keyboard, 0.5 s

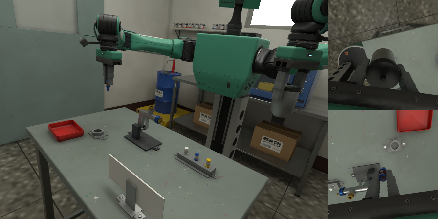R -207 176 764, 0 100 0, -74 0 68, 14. L 336 103 494, 0 100 1, -92 0 -40, 58. Base. Camera 436, 3 34 94, 99 -10 0

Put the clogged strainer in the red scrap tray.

R> a113 f24 w9 x5 L> x9
